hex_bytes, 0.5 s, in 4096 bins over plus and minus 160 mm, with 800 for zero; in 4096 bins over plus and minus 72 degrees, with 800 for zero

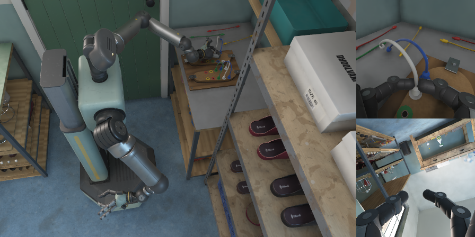R -368 1606 473, -99 7 -9, 6 -30 -95, 22, tips 0 -21 145, 23 103 129, 0 19 147, -23 103 129. L 297 1254 1324, 71 36 61, 64 4 -77, 2, tips 0 12 126, 23 -96 135, 0 -8 128, -23 -94 136. Base. Camera 2089, 4 84 54, 100 -4 0

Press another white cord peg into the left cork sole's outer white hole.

800800800800800800D31800800800800800800800800800800800800800800800800800800FFF8007DC7E580086984A80081E7CF800888846800800800
